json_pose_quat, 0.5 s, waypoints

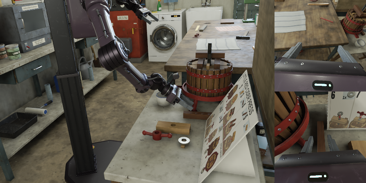R 458 -345 66, 73 -37 -58, -44 -90 2, 42. L 483 371 378, 63 -53 -57, -64 -77 0, 110. Base. Camera 26 -1342 624, 16 90 -40, 98 -21 -7
{"right": {"position": [0.458, -0.345, 0.066], "rotation": [0.111, 0.867, -0.195, 0.446], "gripper": 0.042}, "left": {"position": [0.483, 0.371, 0.378], "rotation": [0.158, 0.833, -0.304, 0.433], "gripper": 0.110}, "base": [0.000, 0.000, 0.000]}

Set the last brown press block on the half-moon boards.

{"right": {"position": [0.483, -0.359, 0.022], "rotation": [0.108, 0.864, -0.211, 0.443]}, "left": {"position": [0.482, 0.371, 0.378]}}
